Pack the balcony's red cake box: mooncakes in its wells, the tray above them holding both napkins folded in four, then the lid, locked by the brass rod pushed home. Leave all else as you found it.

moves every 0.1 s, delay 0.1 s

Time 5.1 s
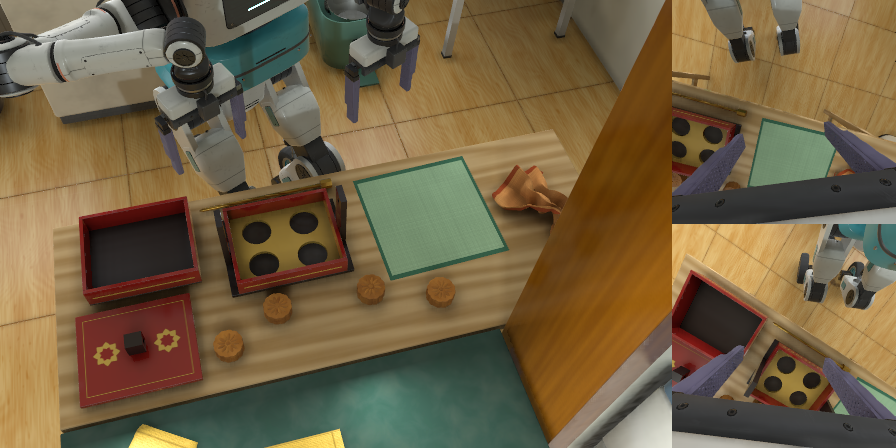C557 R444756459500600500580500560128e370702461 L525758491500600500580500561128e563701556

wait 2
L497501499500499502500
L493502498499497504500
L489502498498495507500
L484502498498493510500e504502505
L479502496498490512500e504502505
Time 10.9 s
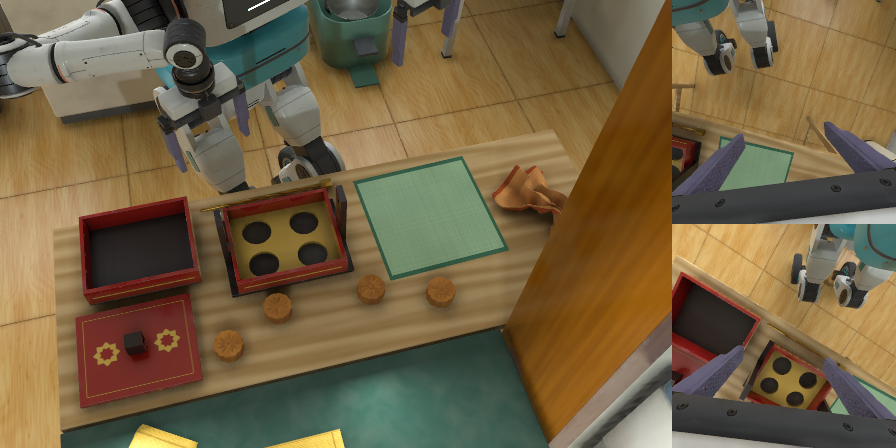C557 R446757462503600504581495558128e370702461 L550753524500600500580500560128e579712588

R517503522510509494500
R520501526513512493500
R524499530516514492500
R526496534519516491500
R528491537522519492500
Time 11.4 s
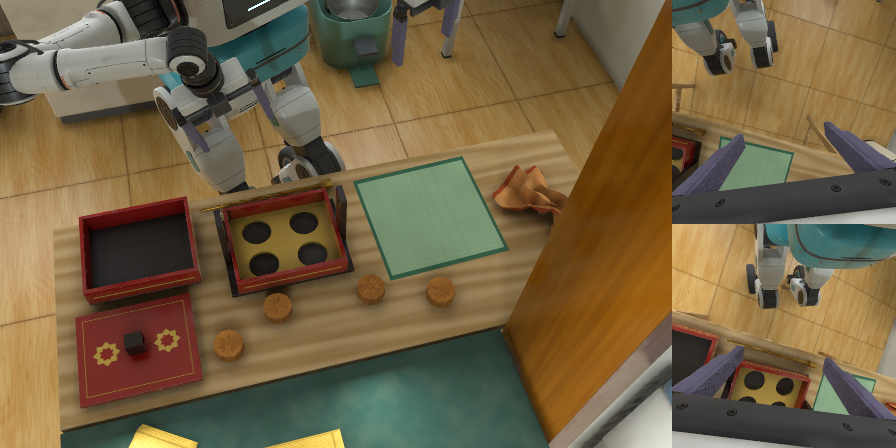C557 R457757475520595525590472535128e370705460 L550753524500600500580500560128e579712588

R529485538526521493500e497514497
R531479538529523494500e497516497
R532473536533525496500e496515498
R532466533537526498500e495514499
R532460526541527500500e494514500
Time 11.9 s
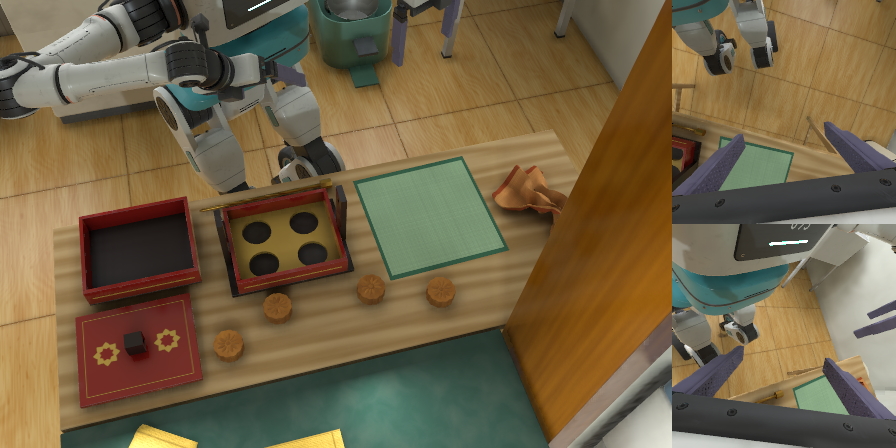C557 R474746495548569554588460475128e368711458 L550753524500600500580500560128e579712588

R532455517545528503500e494516500
R531451507548529506500e493516501
R529450496552528509500e493515502
R528452483555527510500e492516502
R526457470558526511500
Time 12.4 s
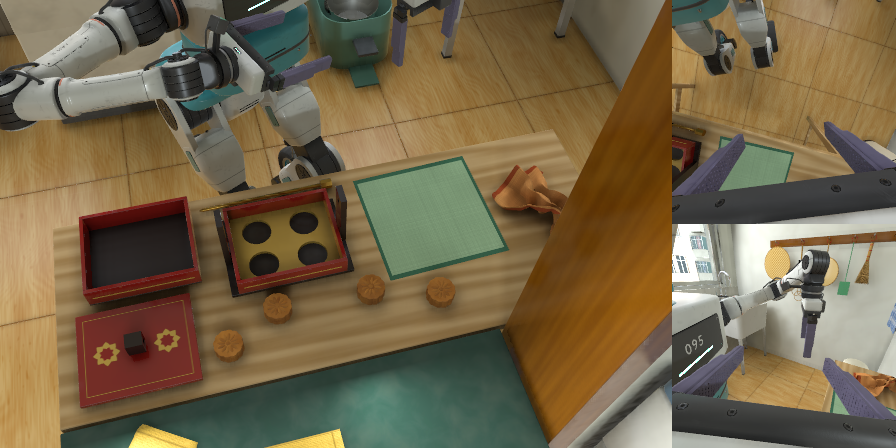C557 R491721499577520561558520421128e365719458 L550753524500600500580500560128e579712588

R523464457561525512500
R521472446564524513500
R518482437566523512500
R516493432565523511500
R514503431563522510500
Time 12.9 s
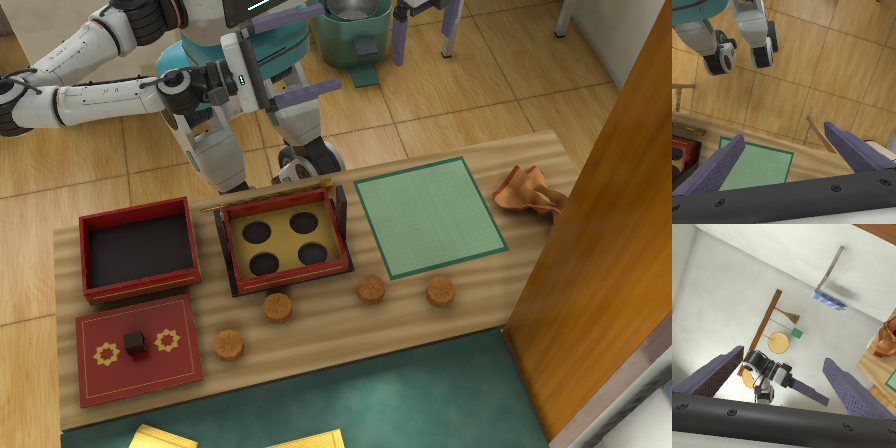C557 R502706471597486519517597483128e362724460 L550753524500600500580500560128e579712588

R512511436559521509500e509506494
R512517443554520509500
R512522455549519509500
R511529468545517511500
R506535478542517514500e524494488
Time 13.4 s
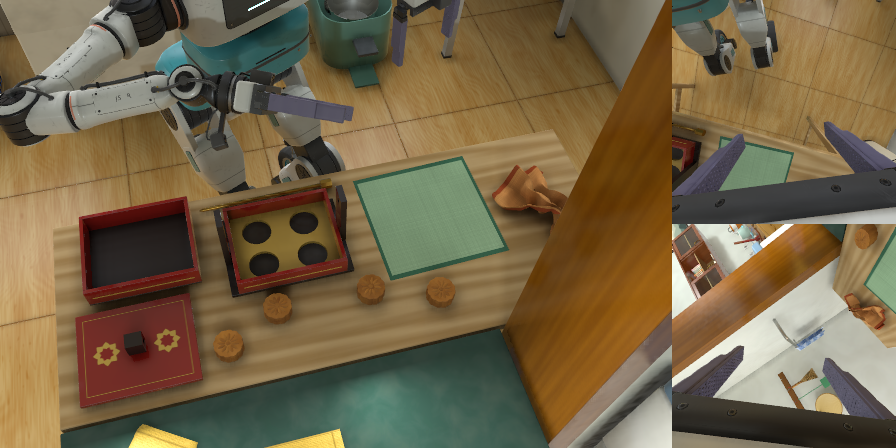C557 R508715441596507474515566573128e368725456 L550753524500600500580500560128e579712588

R499539486539517516500e524496489
R491543493536517517500e521494492
R484544499534517518500
R478542504531518519500
R474537509527517519500
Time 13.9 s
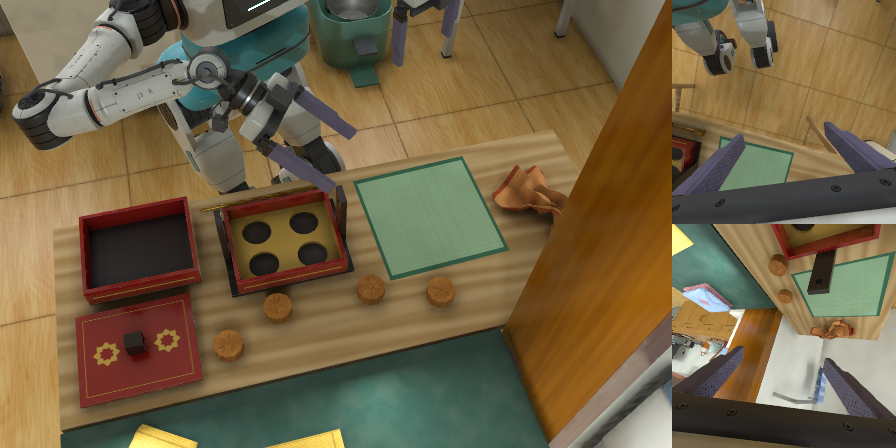C557 R504737436577555468533509594128e380722451 L550753524500600500580500560128e579712588

R470532514524516520500
R468527517522515520500
R467521519519514520500
R466516520516513519500
R467510519513512518500
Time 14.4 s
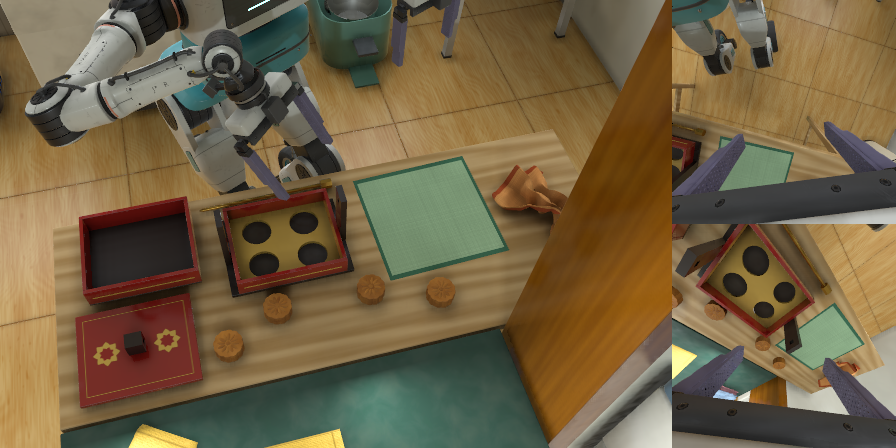C557 R487752446543588482560487579128e387718449 L550753524500600500580500560128e579712588

R469506518511510517500
R471503517510508516500
R473501515508507515500
R476499512506506513500
R480497510504504511500
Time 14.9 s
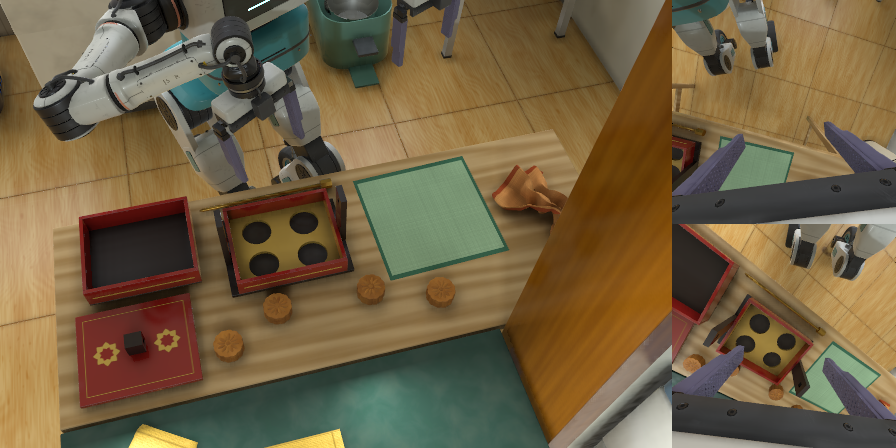C557 R470754456511599496576494564128e393713448 L550753524500600500580500560128e579712588

R484497508503503509500
R488497506503503507500e505500499
R491498504502502504500e504503499
R495499502501501502500e502500500
R498500501
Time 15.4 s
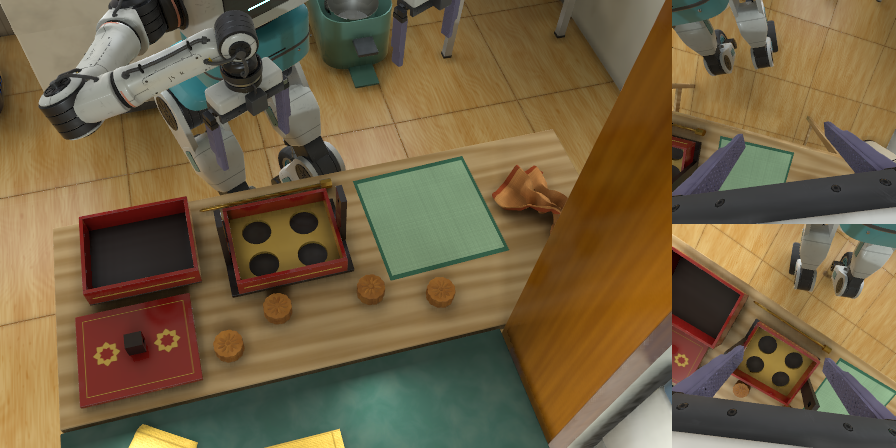C557 R464753459501600500580499561128e395713448 L550753524500600500580500560128e579712588

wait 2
R500500500
B500500501
B500500507
B500500518
B500500532
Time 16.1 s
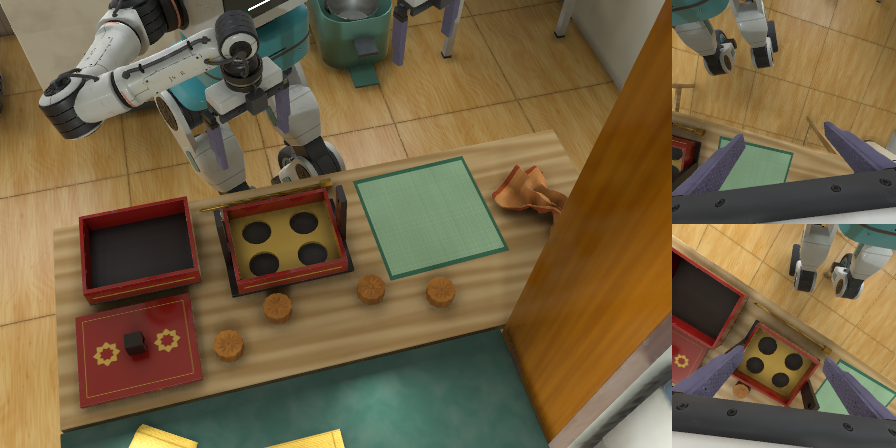C557 R465753459501600500579499561128e395712448 L550753525500600500579500561128e579712589

R501500501 B500500544
L500500501 B500500555
R501500500 L500500501 B500500563
B500500569
B500500573
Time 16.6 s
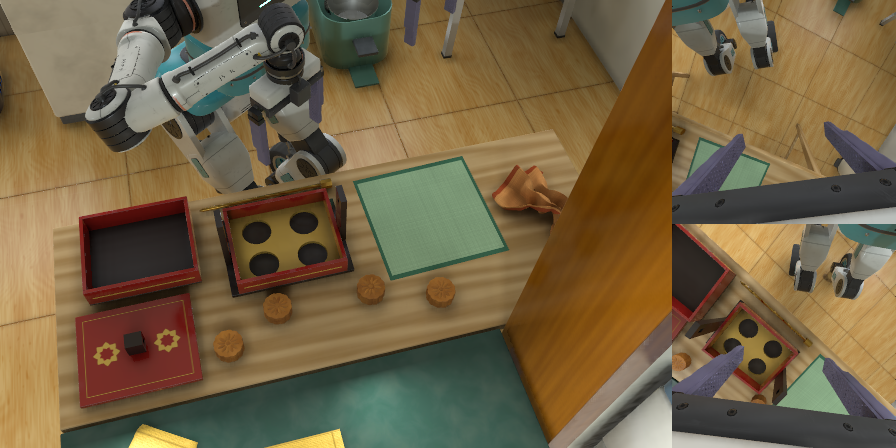C557 R484753464500600500567499574128e418712441 L556753544500600500567500574128e573712612

B500500575
R500500501 L500500501 B500500573
B500500569
L500500500 B500500563
B500500555
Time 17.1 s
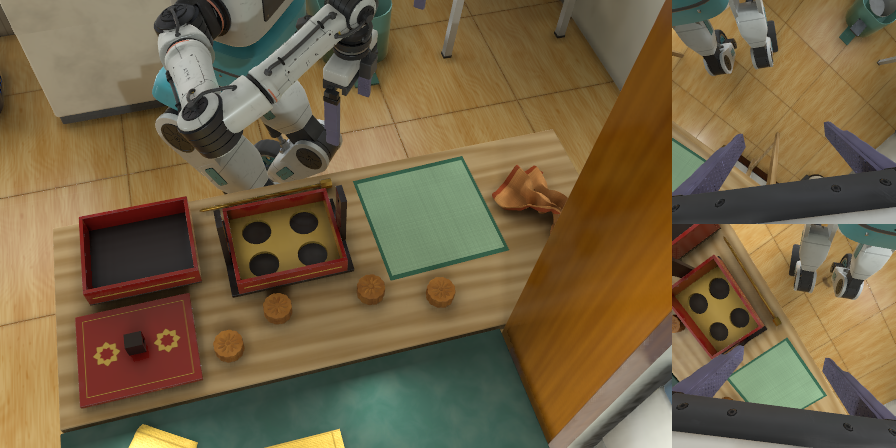C557 R512753479500600500544500590128e455712437 L559753575500600500544500590128e556712646

B500500545
R500500499 L500500499 B500500533
B500500520
R499500499500500500500 L500500499 B501500508
R499500499 L500500499 B508500501
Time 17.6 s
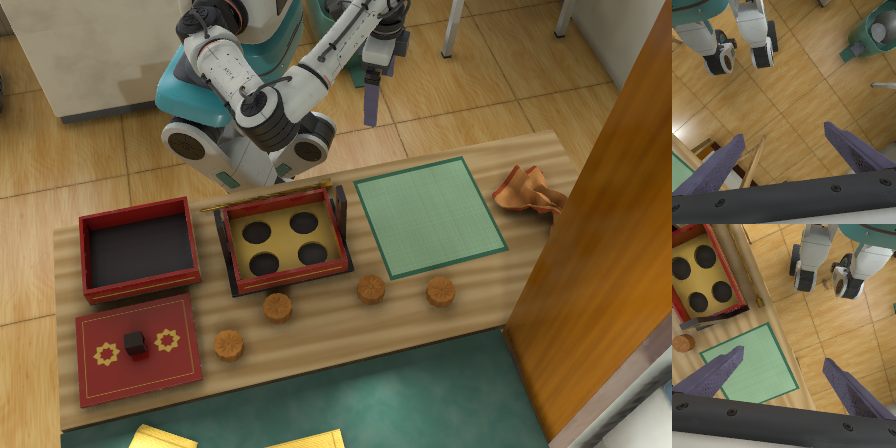C557 R525753490500600500530500596128e475712440 L557753592500600500530500595128e543712661

B519500499
B532500499
B544500500
B553500500
B559500500
